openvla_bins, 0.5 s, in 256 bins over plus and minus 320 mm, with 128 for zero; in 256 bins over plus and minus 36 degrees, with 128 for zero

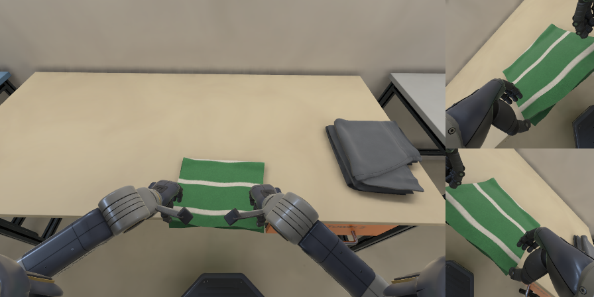R 97 182 587, 0 69 73, -9 -72 69, 49, tips 15 15 124, 21 79 125, 4 79 125, -12 80 121, -28 81 109. L -143 174 595, -2 69 73, -20 71 -67, 50, tips 14 -14 125, 21 -79 125, 4 -79 125, -13 -80 122, -28 -82 109. Base. Head 0 52. Camera 1438, 0 -62 -79

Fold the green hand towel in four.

133 108 138 136 95 89 133 128 128 128 128 128 128 128 128 128 128 128 128 128 128 128 135 125 125 131 164 169 134 128 128 128 128 128 128 128 128 128 128 128 128 128 128 128 128 128 128 128 128
